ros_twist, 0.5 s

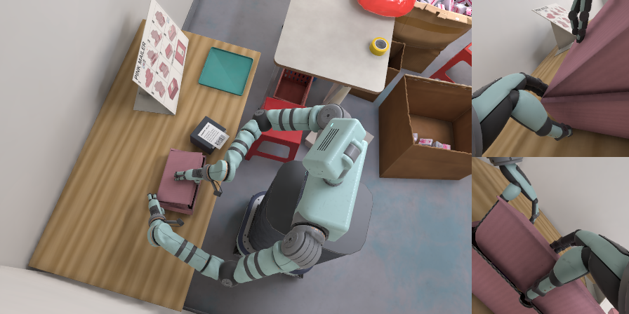R 515 82 899, 27 6 -96, 94 21 27, 78, tips 13 -5 105, 17 86 105, 3 86 105. L 593 202 856, 6 -34 -94, -74 62 -27, 61, tips 13 -3 104, 18 -76 106, 3 -75 105. Base. Camera 303 481 2380, 4 -36 -93, -94 -32 8

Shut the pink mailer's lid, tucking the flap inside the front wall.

right_twist: {linear: {x: -0.024, y: -0.005, z: -0.009}, angular: {x: -0.04, y: 0.21, z: 0.00}}
right_gripper: {position: 0.081}
right_thumb: {thumb_x: 0.001, thumb_y: -0.009, thumb_z: -0.001}
right_index: {index_x: 0.000, index_y: 0.004, index_z: 0.000}
right_middle: {middle_x: 0.000, middle_y: 0.008, middle_z: -0.002}
left_twist: {linear: {x: 0.001, y: 0.000, z: 0.000}, angular: {x: 0.00, y: 0.00, z: 0.00}}
left_gripper: {position: 0.060}
left_thumb: {thumb_x: 0.000, thumb_y: 0.000, thumb_z: 0.000}
left_index: {index_x: -0.001, index_y: 0.002, index_z: -0.003}
left_middle: {middle_x: 0.000, middle_y: 0.000, middle_z: 0.000}
cmd_vel: {linear: {x: 0.000, y: 0.000}, angular: {z: 0.000}}
